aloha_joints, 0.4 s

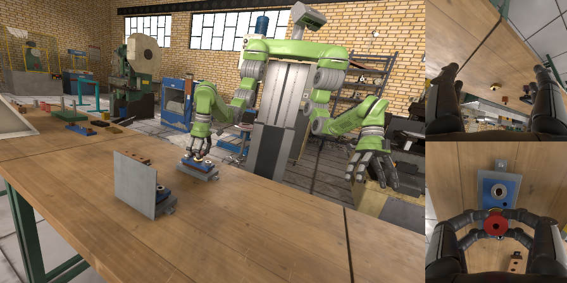R joints 13 21 28 67 111 159 106, 571 -308 69, 0 0 -100, 99 -13 0, 17, tips 19 -17 129, 18 16 130, -18 16 129, -18 -16 129. L joints 10 -14 69 66 37 -114 -37, 589 290 131, 46 9 -88, -41 90 -13, 126, tips 18 75 147, 18 -75 147, -18 -74 147, -18 74 146. Torso joints 730. Base. Camera 1269 -90 375, -93 -22 -30, -27 95 13
[0.181, -0.249, 1.206, 1.159, 0.654, -1.987, -0.637, 1.00, 0.018, 0.075, 0.147, 0.018, -0.075, 0.147, -0.018, -0.074, 0.147, -0.018, 0.074, 0.146, 0.220, 0.369, 0.494, 1.172, 1.931, 2.769, 1.846, 0.14, 0.019, -0.017, 0.129, 0.018, 0.016, 0.130, -0.018, 0.016, 0.129, -0.018, -0.016, 0.129, 0.730, 0.000, 0.000, 0.000]

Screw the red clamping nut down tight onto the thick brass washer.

[0.182, -0.248, 1.206, 1.158, 0.655, -1.987, -0.638, 1.00, 0.018, 0.075, 0.147, 0.018, -0.074, 0.147, -0.018, -0.073, 0.147, -0.018, 0.074, 0.147, 0.218, 0.431, 0.351, 1.284, 1.831, 2.875, 2.426, 0.02, 0.019, -0.013, 0.127, 0.018, 0.009, 0.127, -0.018, 0.009, 0.127, -0.018, -0.009, 0.126, 0.730, 0.000, 0.000, 0.000]
